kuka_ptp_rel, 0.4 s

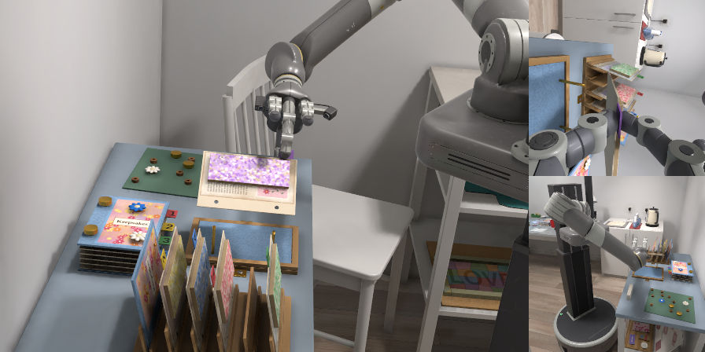R joints 45 73 55 110 -16 73 -147, 395 212 178, -56 77 -31, -22 22 95, 0, tips 0 -9 175, 30 95 176, 0 9 177, -30 96 176. Torso joints 831. Base. Camera -428 1441 866, 51 -73 -45, -79 -60 7

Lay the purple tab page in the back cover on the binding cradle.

PTP_REL {A1 0.22, A2 2.83, A3 -2.22, A4 -1.02, A5 -0.08, A6 -1.32, A7 -0.33}
